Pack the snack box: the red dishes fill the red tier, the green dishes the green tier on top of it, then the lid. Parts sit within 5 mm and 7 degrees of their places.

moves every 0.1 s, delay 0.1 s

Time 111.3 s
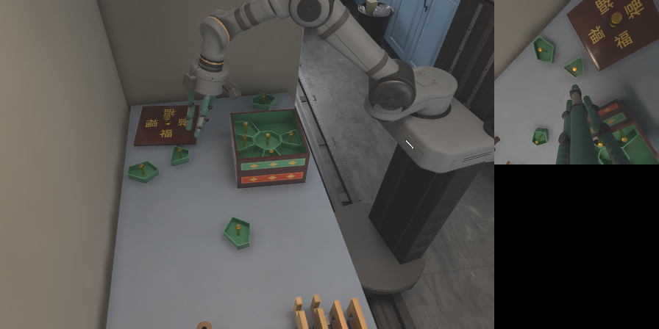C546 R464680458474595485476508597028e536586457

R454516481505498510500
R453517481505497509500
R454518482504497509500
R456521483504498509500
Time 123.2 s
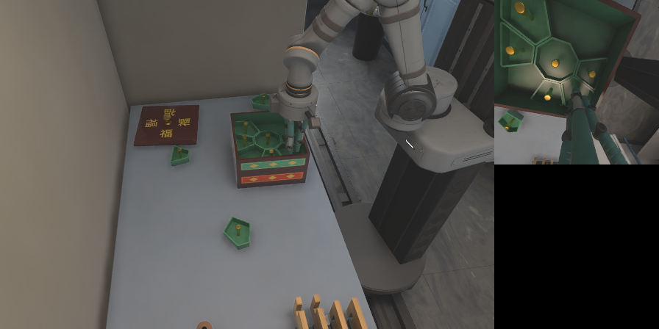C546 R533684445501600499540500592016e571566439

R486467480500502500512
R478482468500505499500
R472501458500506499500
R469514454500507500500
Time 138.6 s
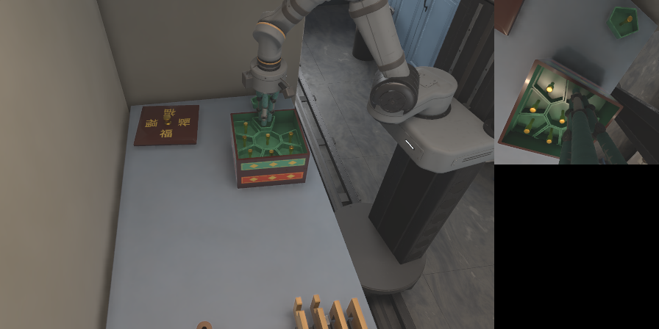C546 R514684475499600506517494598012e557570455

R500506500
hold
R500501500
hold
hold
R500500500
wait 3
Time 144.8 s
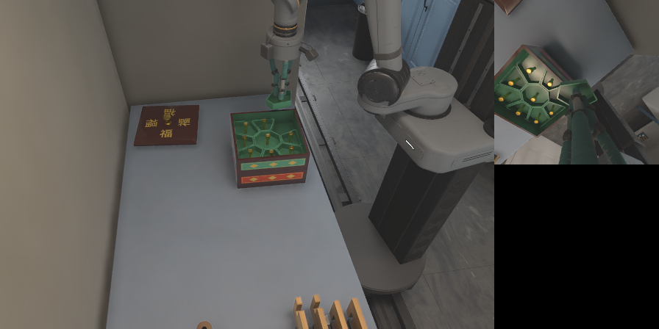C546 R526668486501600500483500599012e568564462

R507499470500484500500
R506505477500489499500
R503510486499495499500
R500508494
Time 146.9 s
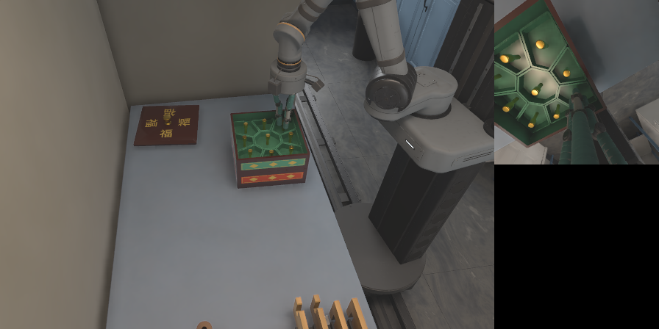C546 R529686474501600500467501594012e562567458

R500500500500500500504
hold
hold
R500495500
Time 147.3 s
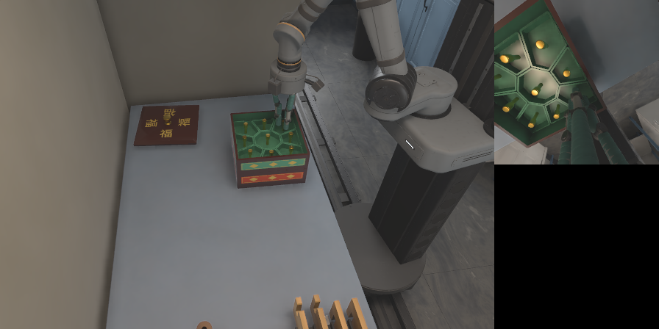C546 R529686474501600500467501594016e562567458

R500486500
R495474501
R487464503500500501500
R475467507500500502519
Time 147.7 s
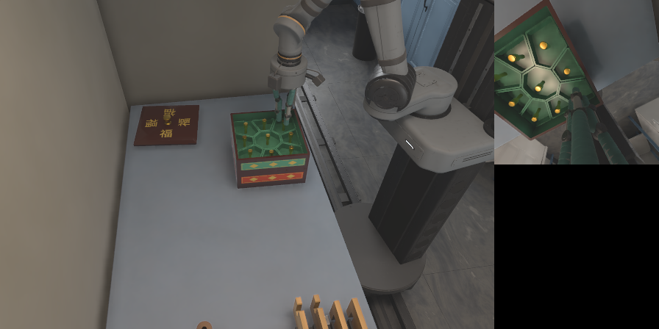C546 R528680474501600500467500594016e566565456

R460480512500501504500
R450494514501501505500
R447503515501500505500
R447507514501500506500
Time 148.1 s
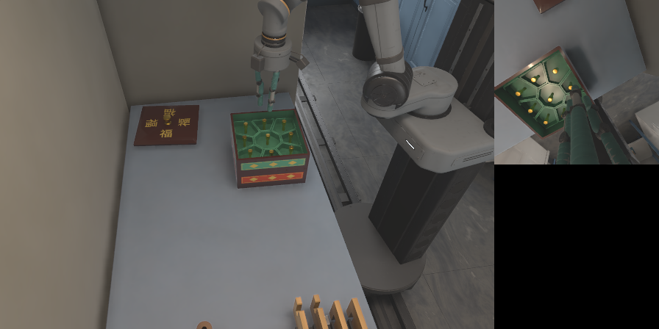C546 R513670478496600501468498595031e563566459

R448509514501501507500
R448510515501501508500
R448511515501500508500
R447511515501500507500
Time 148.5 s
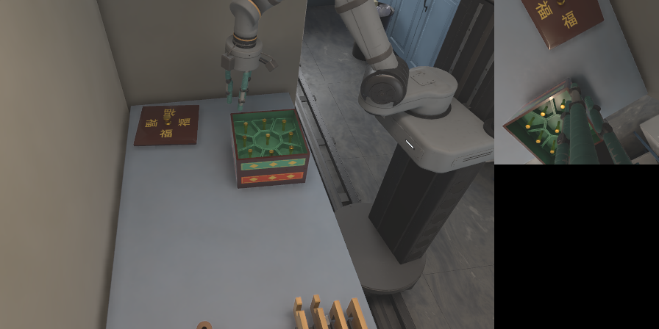C546 R490674484488599502469494595035e548573465

R447511514501501507500
R447511514501501508500
R448512515501500508500
R448514515501500508500
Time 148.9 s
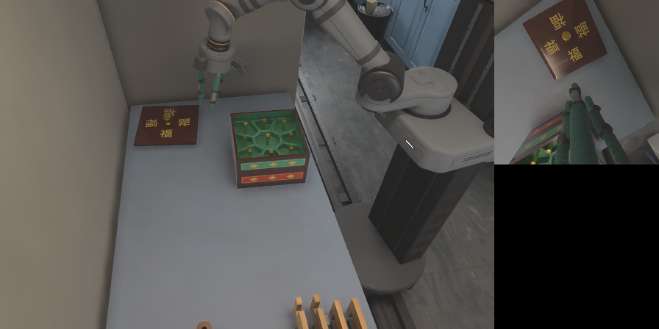C546 R468679490480598504470490595035e535584471

R449516514501500508500
R451520513501500507500
R454526512501501506500
R463528510500501505500
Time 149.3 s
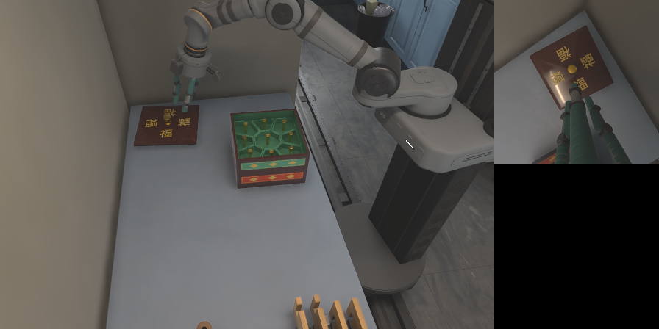C546 R447686496471596505471486595035e523599477

R476525505
R488517502
hold
hold
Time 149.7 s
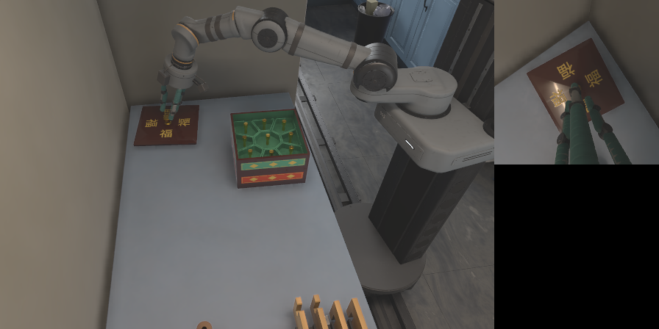C546 R436696499468595505473485595035e516615481

R499501500
hold
hold
hold
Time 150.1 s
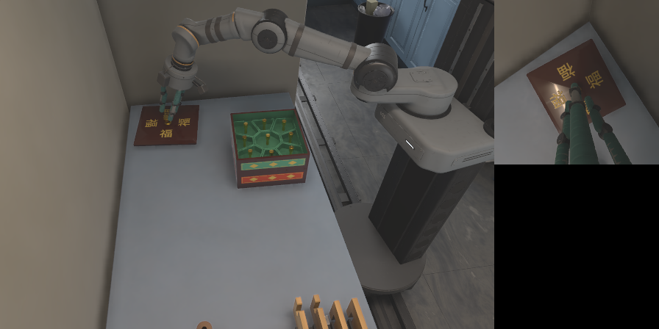C546 R435696499467594505473485595035e516615481

R497506500
R494513500501499500500
R493516501
R494515501500500500483
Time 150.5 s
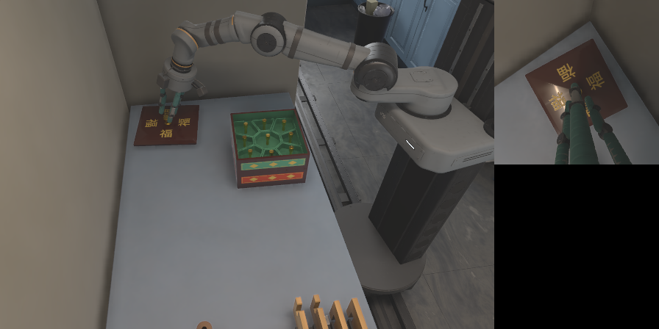C546 R434699499467594506472485595035e515619482

R497509501
R498504501
hold
hold
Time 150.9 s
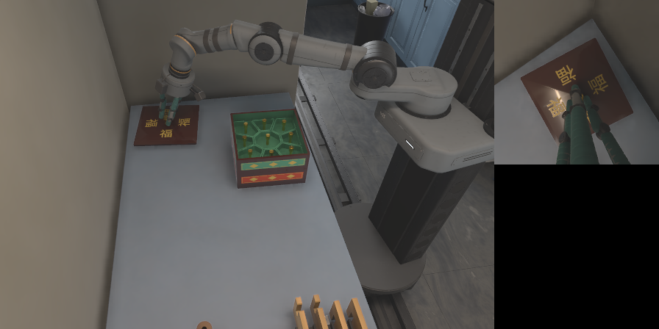C546 R433703499467594506472485595027e514625483

hold
hold
R500491500
R500480500
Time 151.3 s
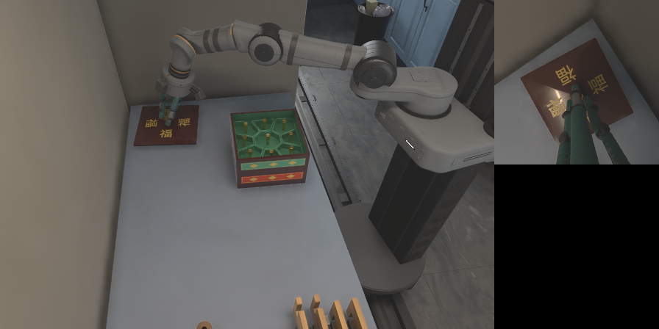C546 R433703499467594506472485595026e514626483

R500463500
R501451500
R505447498
R510450495500499500500
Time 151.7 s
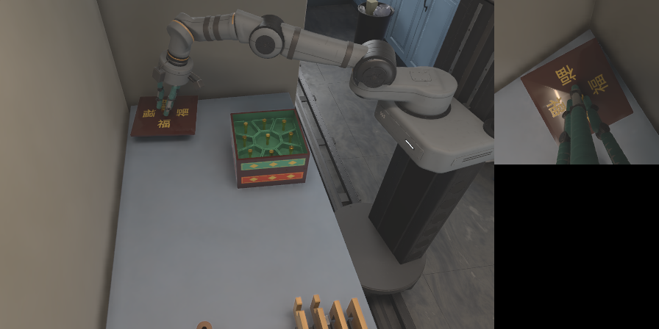C546 R433689499467594506472485595026e515619483

R518457490e517452484
R526464486500499500500e523448478
R534472482
R541479480501499499500
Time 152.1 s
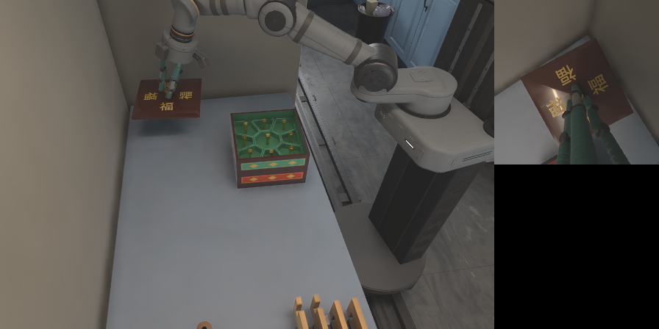C546 R440671496467594505471485594026e522599478

R545486478500499499500
R547492476500499499500
R548495476
R548497476500499498500
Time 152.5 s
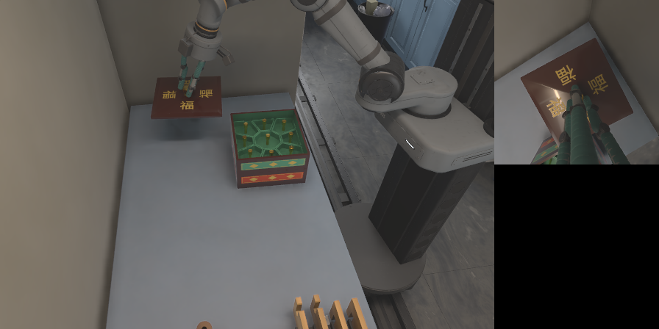C546 R458664487466594505469484594026e538580467

R547497476
R546498476500499499500
R546497476500499499500
R547497476
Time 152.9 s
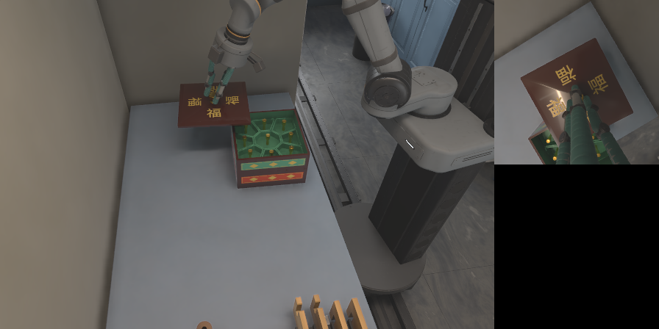C546 R476663478466594505468484593026e555569457

R547498477499499498500
R547499477
R546499476500499499500
R546500476
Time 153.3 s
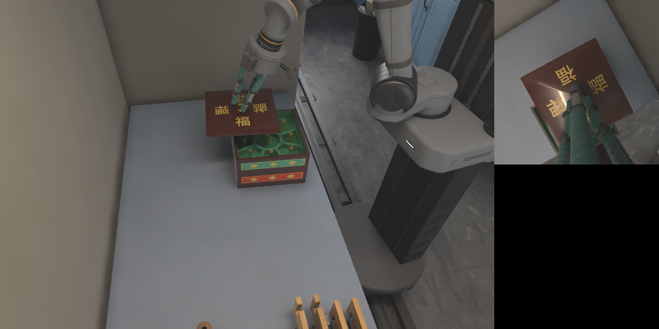C546 R499663466466594504467484593026e573563449

R538503480500499499500
R525505487
R512505494
R504502499
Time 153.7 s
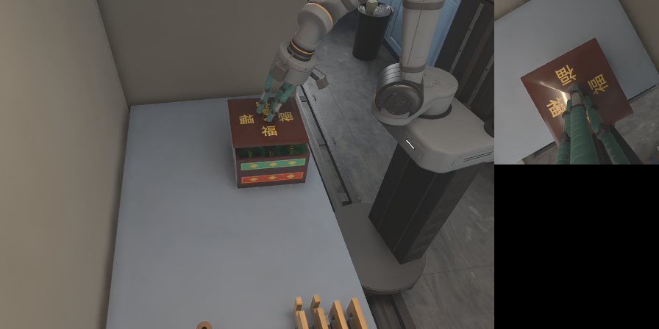C546 R516664458466594504466484593026e587560442

R501500500
hold
hold
R500506500
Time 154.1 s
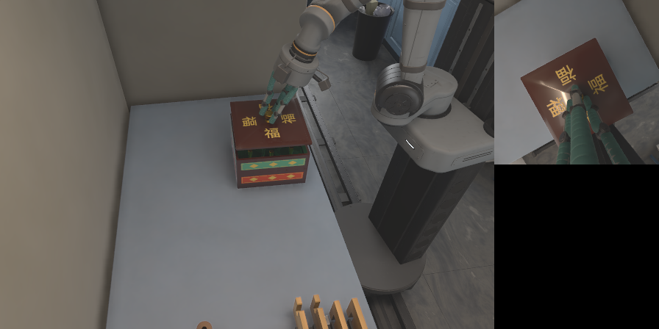C546 R517664457467594503465484593026e588560442

R500517500
R500519500e486503501
R500513500e490504499
R501507500e493503499
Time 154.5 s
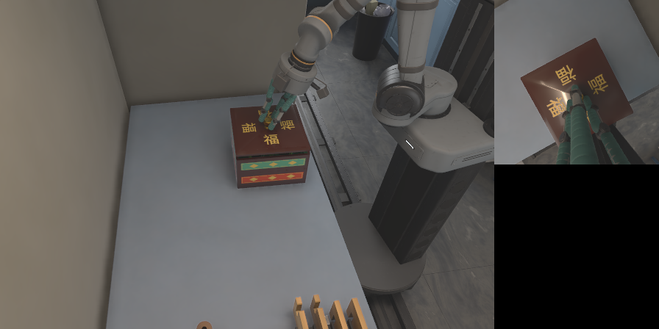C546 R516671457467594503465485593026e583561442

R501505500e495502500
R501505500e496502500
R501505500e496502500
R501503500e497502500
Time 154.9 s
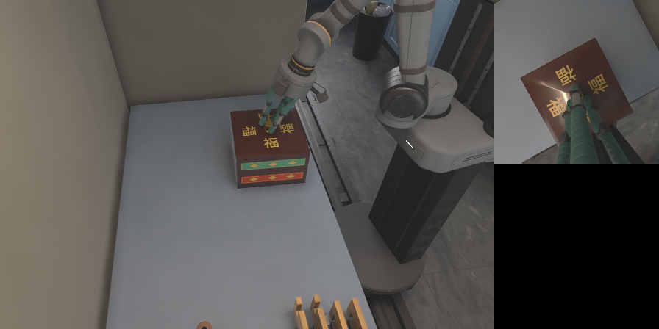C546 R517674457467594503465484593026e581562442

Re498502500
hold
hold
R500499500
hold
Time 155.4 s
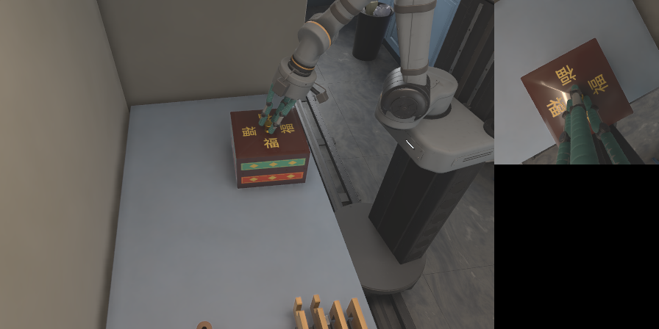C546 R517674457467594503465484593026e581562442

hold
hold
R500500500500500500513
hold
hold
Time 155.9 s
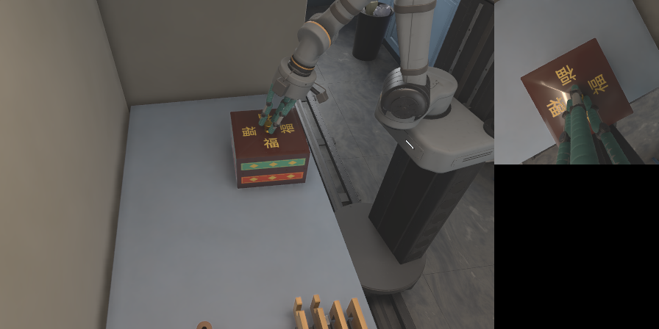C546 R517674457467594503465484593027e581562442

hold
hold
R503494500
R506487499
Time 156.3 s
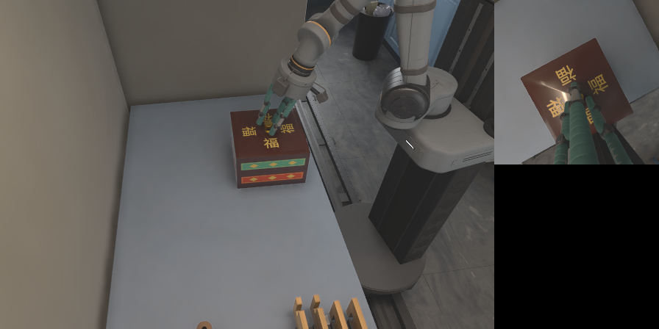C546 R517674457467594503465484593039e581562442

R509474499
R511462499
R509455499
R505453500
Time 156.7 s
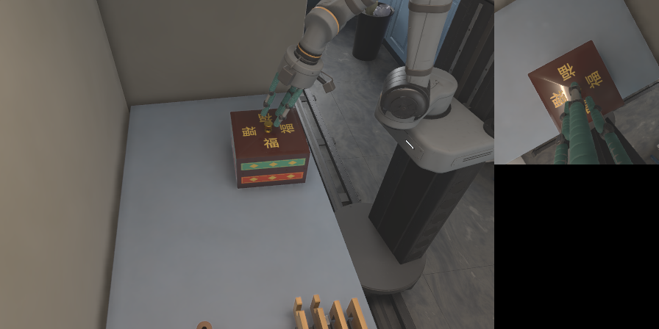C546 R520663457466594503466484593039e591561438

R502454500e517500491
R500456500e510500490
R500465499e505500492
R501476500e502500496
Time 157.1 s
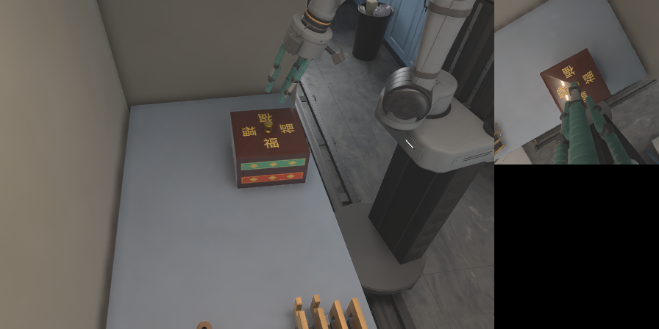C546 R522643457466594503465484593039e601560434

R500488501e500500498
hold
hold
hold
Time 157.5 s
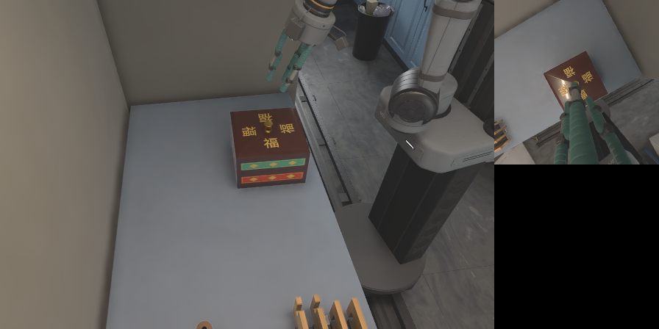C546 R522636457467594503465485593039e601560433

hold
hold
hold
hold
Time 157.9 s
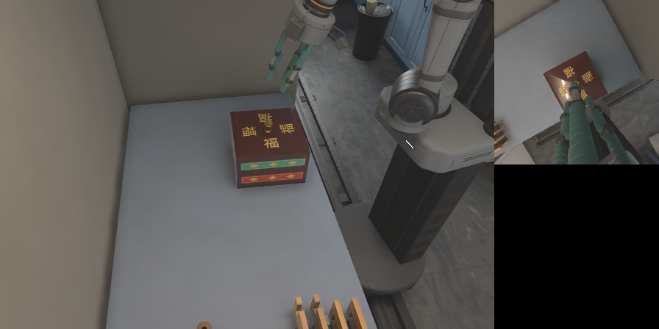C546 R522636457467594503465485593039e601560433

hold
hold
hold
hold
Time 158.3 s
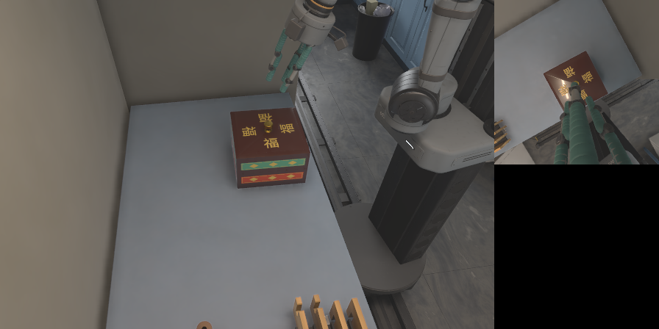C546 R522636457467594503465485593039e601560433

done
